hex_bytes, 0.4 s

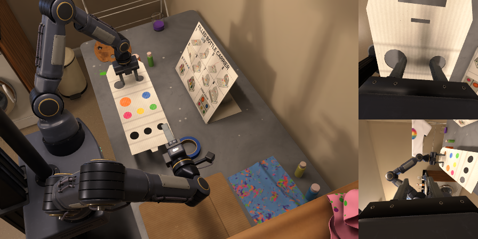R -102 846 587, -37 0 93, 11 99 5, 45. L -316 1078 1058, 0 100 0, 94 0 35, 56. Base. Camera 1250, -6 80 60, 100 8 0

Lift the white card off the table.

8018017FC80080080097946F9B2572800800800956800800800
